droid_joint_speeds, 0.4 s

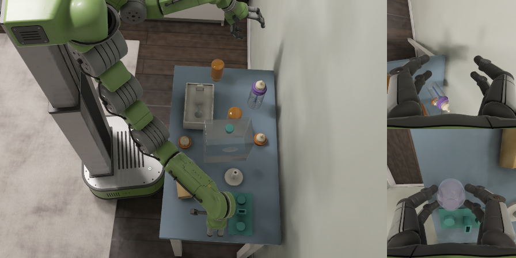R joints 50 17 14 57 148 105 17, 412 -559 33, 0 0 -100, 18 98 0, 50, tips 18 -33 146, 18 33 147, -18 33 146, -18 -33 147. L joints -1 -16 50 74 27 -80 -160, 653 166 206, 63 -9 -77, 77 -4 63, 85, tips 19 51 146, 18 -50 147, -18 -50 147, -18 50 147. Torso joints 843. Base. Camera 286 -808 1407, 6 41 -91, 99 -12 1

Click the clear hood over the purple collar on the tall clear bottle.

[0.00, 0.00, 0.00, 0.00, 0.00, 0.00, 0.00, 0.86, 0.000, 0.051, -0.008, 0.000, -0.071, -0.016, 0.000, -0.070, -0.014, 0.000, 0.071, -0.016, 0.00, 0.00, 0.00, 0.00, 0.00, 0.00, 0.00, 0.32, 0.000, 0.000, 0.000, 0.000, 0.000, 0.000, 0.000, 0.000, 0.000, 0.000, 0.000, 0.000, 0.000, 0.000, 0.000, 0.000]
